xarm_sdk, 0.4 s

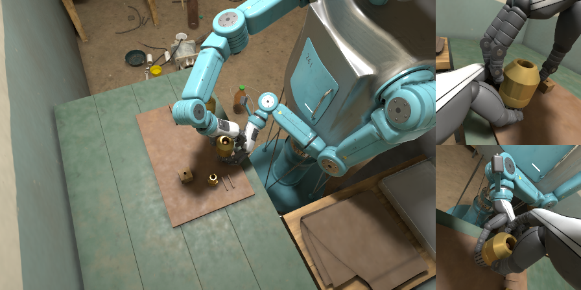R 409 55 893, 0 1 -100, -98 19 1, 60, tips 15 9 124, 24 84 125, 6 84 125. L 408 57 827, 81 -6 -59, -7 -100 0, 42, tips 15 -18 124, 20 -74 125, 5 -75 125. Base. Camera 569 457 1664, -15 -45 -88, -96 26 3
right.set_servo_cartesian([409.4, 55.3, 893.2, 179.6, 0.4, -101.1])
right.set_gripper_position(531)
right.move_thumb(14.8, 8.9, 124.4)
right.move_index(24.3, 83.8, 125.2)
right.move_middle(6.1, 84.0, 125.2)
left.set_servo_cartesian([408.4, 56.9, 826.8, -179.7, -53.9, -4.4])
left.set_gripper_position(375)
left.move_thumb(14.6, -17.5, 124.4)
left.move_index(19.5, -74.4, 125.4)
left.move_middle(5.3, -75.4, 125.2)
base.move(0.0, 0.0, 0.0)

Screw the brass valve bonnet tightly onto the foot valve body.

right.set_servo_cartesian([409.5, 55.5, 893.7, 179.7, 0.3, -101.5])
right.set_gripper_position(420)
right.move_thumb(14.8, 19.0, 124.4)
right.move_index(23.3, 78.8, 125.2)
right.move_middle(6.1, 79.0, 125.2)
left.set_servo_cartesian([407.8, 56.8, 827.6, -180.0, -54.0, -4.2])
left.set_gripper_position(242)
left.move_thumb(19.2, -56.4, 111.6)
left.move_index(20.0, -49.4, 117.5)
left.move_middle(5.7, -60.4, 120.4)
base.move(0.1, -0.1, 0.0)
